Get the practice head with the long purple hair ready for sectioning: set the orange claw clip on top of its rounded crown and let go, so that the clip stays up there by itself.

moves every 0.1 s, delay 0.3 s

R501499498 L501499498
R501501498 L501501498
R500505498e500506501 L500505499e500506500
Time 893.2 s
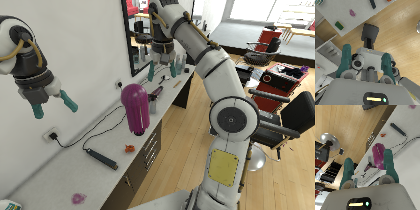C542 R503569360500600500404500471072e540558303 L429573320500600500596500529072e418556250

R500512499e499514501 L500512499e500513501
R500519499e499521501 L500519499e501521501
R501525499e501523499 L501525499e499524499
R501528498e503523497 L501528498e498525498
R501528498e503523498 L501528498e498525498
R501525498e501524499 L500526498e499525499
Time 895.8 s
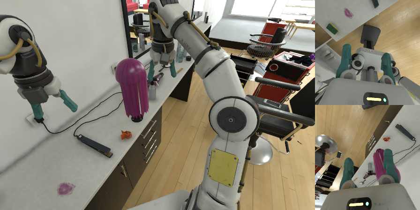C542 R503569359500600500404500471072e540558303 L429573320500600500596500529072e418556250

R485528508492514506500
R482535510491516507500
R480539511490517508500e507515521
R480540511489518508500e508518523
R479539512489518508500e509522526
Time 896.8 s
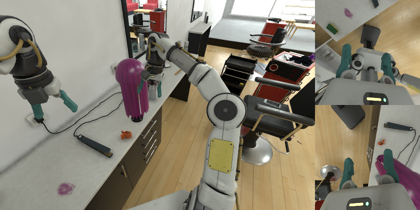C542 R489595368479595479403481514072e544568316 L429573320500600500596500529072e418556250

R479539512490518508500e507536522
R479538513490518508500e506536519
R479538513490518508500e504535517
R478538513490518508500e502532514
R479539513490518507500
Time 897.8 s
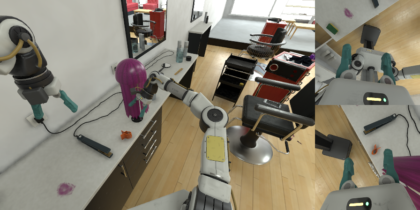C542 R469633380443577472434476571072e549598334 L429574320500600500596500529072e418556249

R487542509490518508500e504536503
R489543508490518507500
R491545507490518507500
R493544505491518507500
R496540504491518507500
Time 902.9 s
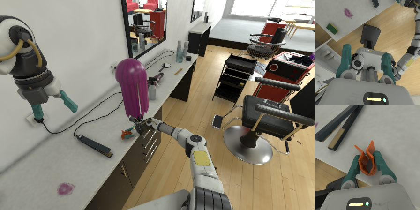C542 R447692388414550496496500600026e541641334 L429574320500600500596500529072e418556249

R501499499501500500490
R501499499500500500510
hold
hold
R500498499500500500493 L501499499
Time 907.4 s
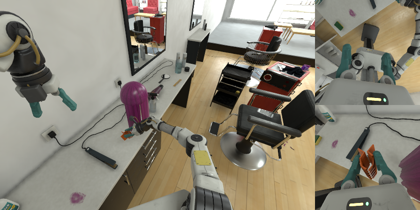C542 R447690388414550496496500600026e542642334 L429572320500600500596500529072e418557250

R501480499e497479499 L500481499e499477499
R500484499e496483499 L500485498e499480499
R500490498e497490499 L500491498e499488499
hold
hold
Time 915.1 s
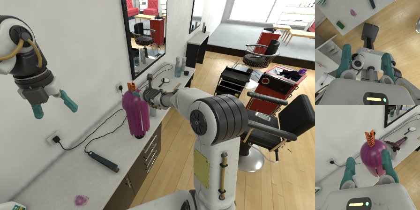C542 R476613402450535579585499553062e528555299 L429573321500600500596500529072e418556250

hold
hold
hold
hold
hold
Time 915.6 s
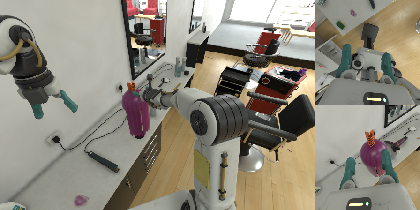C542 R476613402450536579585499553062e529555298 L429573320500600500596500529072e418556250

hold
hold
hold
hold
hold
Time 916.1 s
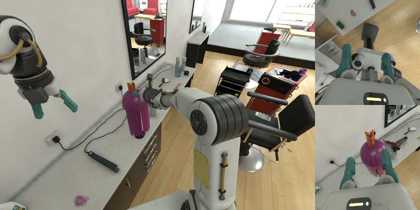C542 R476614402450536579585499553062e529555298 L429573320500600500596500529072e418556250

hold
hold
hold
hold
hold
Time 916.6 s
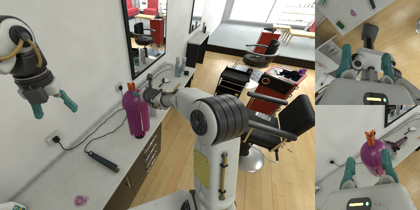C542 R476613402450536579585499553062e529555298 L429573320500600500596500529072e418556250

done
